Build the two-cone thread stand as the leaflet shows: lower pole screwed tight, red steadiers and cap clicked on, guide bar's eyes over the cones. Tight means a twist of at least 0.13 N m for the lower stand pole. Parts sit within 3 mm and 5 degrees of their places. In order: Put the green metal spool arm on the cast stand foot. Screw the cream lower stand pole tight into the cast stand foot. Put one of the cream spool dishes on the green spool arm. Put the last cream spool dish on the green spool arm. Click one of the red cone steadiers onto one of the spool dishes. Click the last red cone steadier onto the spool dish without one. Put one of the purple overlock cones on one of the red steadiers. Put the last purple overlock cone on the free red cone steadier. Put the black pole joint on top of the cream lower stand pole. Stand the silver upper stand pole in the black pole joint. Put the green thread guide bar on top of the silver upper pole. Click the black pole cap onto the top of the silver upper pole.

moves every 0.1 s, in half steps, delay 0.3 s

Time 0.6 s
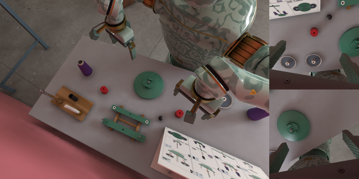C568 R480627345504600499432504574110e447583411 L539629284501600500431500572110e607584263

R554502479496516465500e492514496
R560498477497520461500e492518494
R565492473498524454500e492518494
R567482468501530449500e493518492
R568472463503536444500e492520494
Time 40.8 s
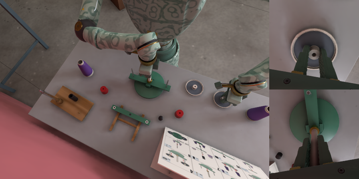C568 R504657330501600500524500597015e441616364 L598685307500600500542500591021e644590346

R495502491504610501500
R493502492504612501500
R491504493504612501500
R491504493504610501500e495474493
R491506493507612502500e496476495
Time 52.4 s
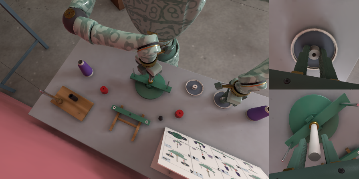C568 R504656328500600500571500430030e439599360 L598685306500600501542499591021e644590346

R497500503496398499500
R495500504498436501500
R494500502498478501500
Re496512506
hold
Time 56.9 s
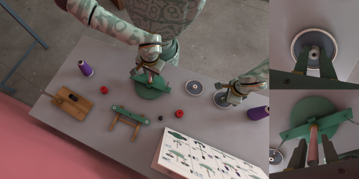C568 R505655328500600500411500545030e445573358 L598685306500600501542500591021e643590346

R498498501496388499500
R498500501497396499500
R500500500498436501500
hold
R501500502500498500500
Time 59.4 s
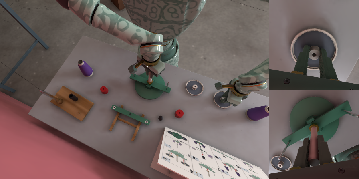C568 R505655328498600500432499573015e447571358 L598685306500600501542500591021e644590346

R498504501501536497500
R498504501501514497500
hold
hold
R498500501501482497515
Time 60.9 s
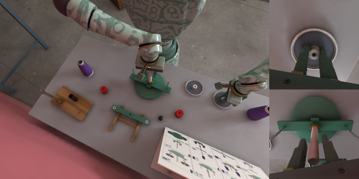C568 R505655328501600500401501513030e443577358 L598685306500600501542500591021e644590346

R500498500497410499500
R500498500497444499500
R501500502
hold
hold
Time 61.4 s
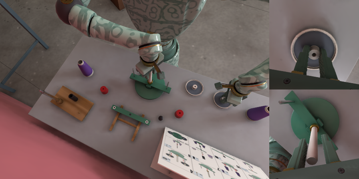C568 R505655328501600501423501436030e441585358 L598685306500600501542499591021e644590346

R500500500500520500479
R500500500501540502500
R501500502501552502500
R498500501504558499500
R500500500505560496500
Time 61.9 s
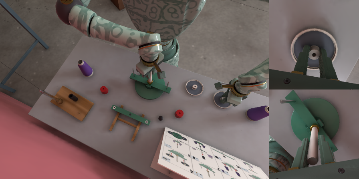C568 R506655328500600500422500437016e441586358 L598685306500600501542500591021e644590346

R500500500503562497493
R500500500503562497500
R500500500505562496500
R500500500505562496500
R500502500502562495500
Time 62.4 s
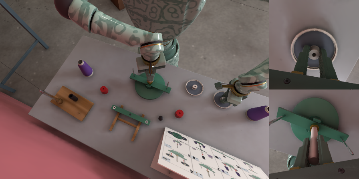C568 R505655328498600499401498488015e443579358 L598685307500600501542500591021e644590346

R500502500502562495500
R501502502503560497500
R501502502503560497500
R501502502502562495500
R501502502503562497500
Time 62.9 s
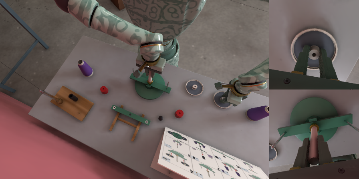C568 R505655328498600499409499540015e446573358 L598685307500600501542500591021e644590346

R501504502503562497500
R501504502503562497500
R501504502501556497500
R501504502501534497500
R501504502501512497500
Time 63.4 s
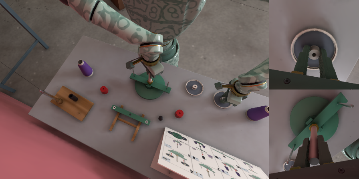C568 R505655328499600500447500585015e449568358 L598685306500600501542500591021e644590346

hold
hold
R501500502501480497515
R501496502501456497500
R500496500499432498500
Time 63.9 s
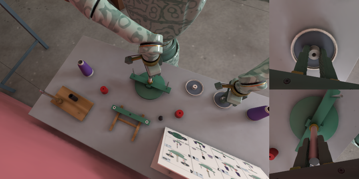C568 R505655328499600499471500596015e450565359 L598685306500600501542499591021e644590346

R500496500497412497500
R498498501497404499500
R498500501497402499500
R500500500497402499500
R500500500497402499500
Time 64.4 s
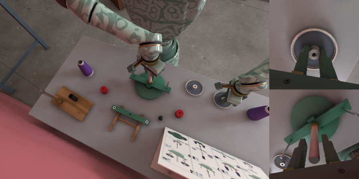C568 R505654328500600500423500564030e447570358 L598685306500600501542500591021e644590346

R500498500497402499500
R500498500498404501500
R500500500496404501500
R501500502496408499500
R499500503497444499500
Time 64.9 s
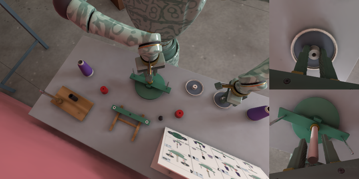C568 R505654328501600500403501475030e442580358 L598685306500600501542499591021e644590346

R498500501500482500500
R500498500
hold
R501500502500504500478
R501500502500520500500
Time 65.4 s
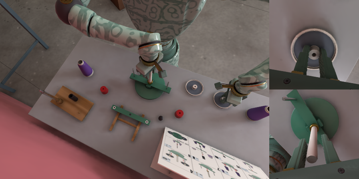C568 R505654328500600500429500429030e441585358 L598685306500600501542500591021e644590346

R497500499501538502500e502494499
R497500499504552499500
R500500500503560497500
R500500500505562496500
R500500500505564496500
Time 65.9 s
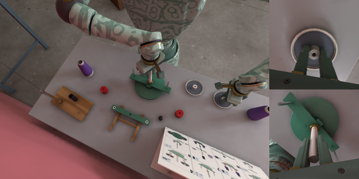C568 R506654328499600499417498445015e442584358 L598685307500600501542500591021e644590346

R500500500505564496500
R500502500505562496500
R500502500505562496500
R500502500504564494500
R500502500504564494500
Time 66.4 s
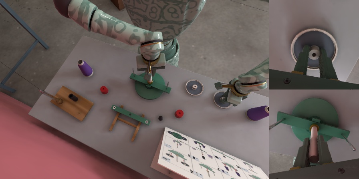C568 R505654328498600498400498494015e443578358 L598685307500600501542500591021e644590346

R500502500504564494500
R501502502504562494500
R501504502504562494500
R500504500502564495500
R500504500501562496500
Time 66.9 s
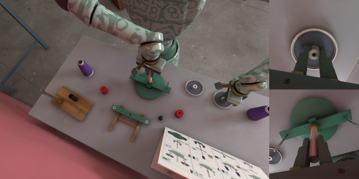C568 R505654328498600499414499551015e446572358 L598685307500600501542500591021e644590346

R500504500501548497500
R500500500500480500500
hold
hold
hold
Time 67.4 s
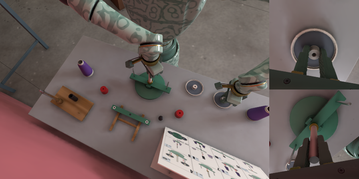C568 R505654328499600500449499586015e448567358 L598685307500600501542499591021e644590346

hold
R500500500500510500500
R500500500500520500500
R500500500500518500500
hold
hold
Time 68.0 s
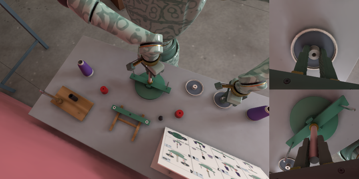C568 R505654328499600500440499580015e448569358 L598685306500600501542500591021e644590346

R501500502500502500521 L492482501
L479464501
L459450504
L438442505
L424442506
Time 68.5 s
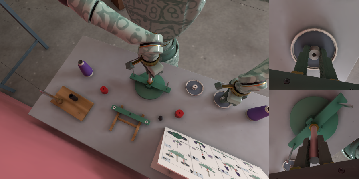C568 R505654328499600500446499584017e448568358 L598684306500600500542500591021e644590346

R500496500 L415444505
R500486500 L411446506
R497478499 L411448506
R483484489500498500500 L409452507
R463492475498494501514 L407454508e438482433
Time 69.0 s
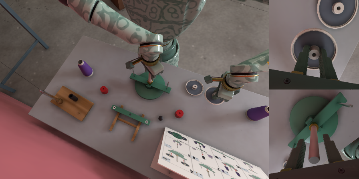C568 R505654328499600500446499584036e448568358 L580669307500600500542500591021e640589340

R442494463498490501500 L405456506
R427492456500488500500 L405458506
R415490458500488500500 L405462506500500500500
R408490463498488501500 L403464507
R406490474498486501500 L401468508
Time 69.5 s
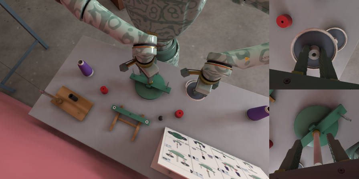C568 R500651324499600500444500583050e443567360 L557657309500600500542500591021e624586322

R403488484498486501500 L401472508
R401488495498486501500 L407484508
R400488506500486500500 L415498507
R405488519500486500500 L440514504
R406488529498488501500 L469524503
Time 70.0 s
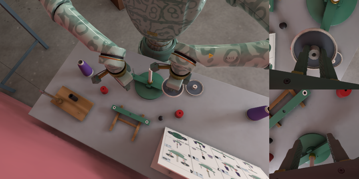C568 R472648314499600500433500574050e427570366 L528647310501600500542499591021e599580308

R410490538499488503500 L490518501
R415490547501486502500
R423490553500486500500
R430490554500488500500
R449492548501492502500
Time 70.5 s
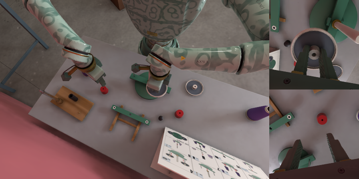C568 R446645321500600499424500565050e408571380 L514650311500600500542500591021e584581305

R466496535501494502500
R483498519
hold
R501498502
hold
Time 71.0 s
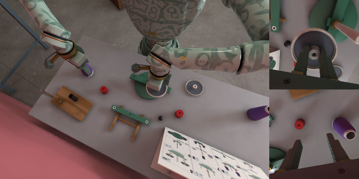C568 R430643334500600499417501556050e397572397 L514650311500600500542500591021e585582305

hold
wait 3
L502498499
hold
hold
L501500502
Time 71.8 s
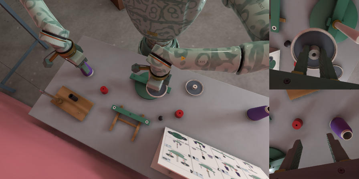C568 R429643334500600499417500556050e396571397 L514650311500600500542500591021e585581305

L509500507
L527500516
L545500524
L556502531
L553504530
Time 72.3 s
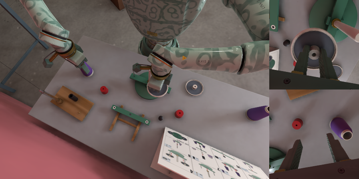C568 R429643334500600499417500556050e396571397 L515650312500600500542500591021e585582305

L540508522
L524510515
L511512507
L503512501
L500514500
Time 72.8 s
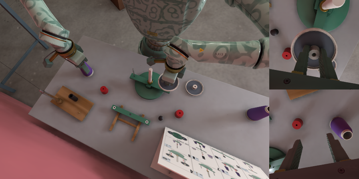C568 R429643334500600499417500556050e396571397 L528652319500600500542500591021e598582308

L501512502
hold
hold
hold
L502518499
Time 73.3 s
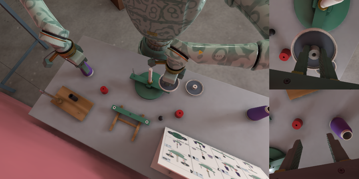C568 R429643334500600499417500556050e396571397 L528655319500600500542500591021e598584308

L502538499
L502552499
L500560500
L500558500
L500550500
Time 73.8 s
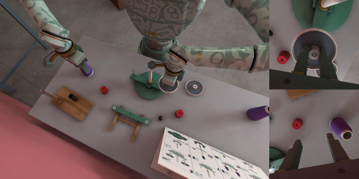C568 R429643334500600499417500556050e396571397 L528661319500600500542500591021e598587308

L500536500
L500524500
L500512500
hold
L500500500500498500500
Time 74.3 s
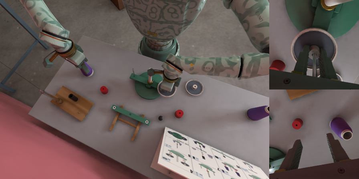C568 R429643334500600499417500556050e396571397 L528674319500600500542500591021e596596308

hold
hold
R507514495500498500500 L500500500500500500522
R514530491500496500522
R522546486500492500500
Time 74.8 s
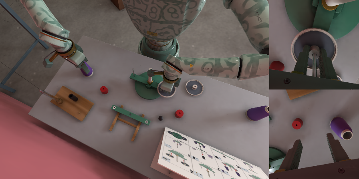C568 R429643334500600499417500556050e396571397 L528675319500600500541500591021e596597308

R529558481500490500500
R534570477500488500500
R536576475499488498500 L502496499
R536572477499490498500 L501486502
R533564480498490501500 L501476502
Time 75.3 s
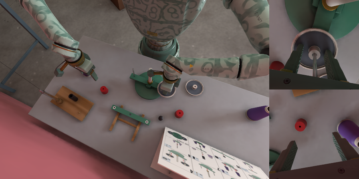C568 R434655330499600500414499551072e399577391 L528675319500600500541500591043e596597308

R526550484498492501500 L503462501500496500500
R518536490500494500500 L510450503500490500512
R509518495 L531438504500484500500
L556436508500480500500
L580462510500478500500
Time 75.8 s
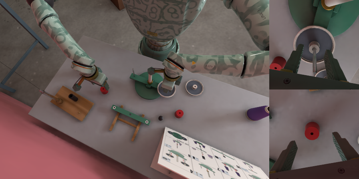C568 R442672325500600501409500542072e406589381 L529669319500600500539500592043e597594308

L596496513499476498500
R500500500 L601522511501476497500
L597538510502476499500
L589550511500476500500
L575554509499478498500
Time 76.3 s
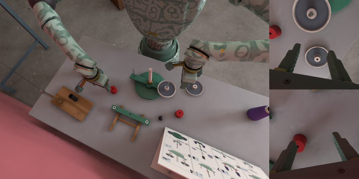C568 R443674324500600501409500542072e407591380 L548659321500600500520501598055e615587316

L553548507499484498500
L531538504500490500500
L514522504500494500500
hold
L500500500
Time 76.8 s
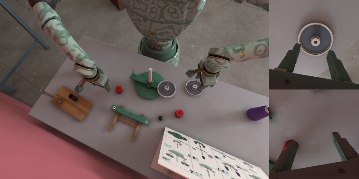C568 R443674324500600500409500542072e407591380 L567673323500600500501500600055e634592332

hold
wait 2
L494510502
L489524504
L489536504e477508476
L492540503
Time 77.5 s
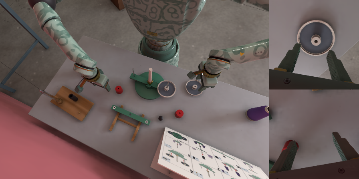C568 R443674324500600500409500542072e407591380 L568675324500600500499500600055e635592333

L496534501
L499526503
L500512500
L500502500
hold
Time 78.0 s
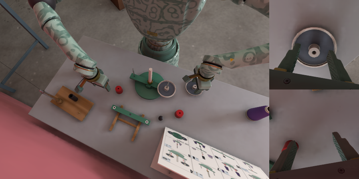C568 R443674324500600500409500542072e407591380 L566684324500600500499500600055e630595328

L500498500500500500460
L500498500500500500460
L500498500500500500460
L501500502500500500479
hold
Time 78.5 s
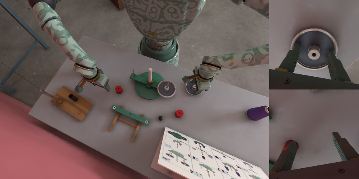C568 R443674324500600500409500542072e407591380 L566685324500600500499500600037e630596328

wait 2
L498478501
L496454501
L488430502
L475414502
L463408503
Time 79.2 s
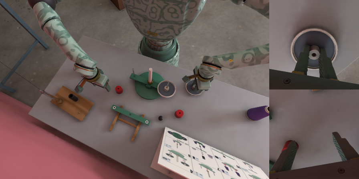C568 R443674324500600501409500542072e407591380 L566684324500600500499500600019e630595328

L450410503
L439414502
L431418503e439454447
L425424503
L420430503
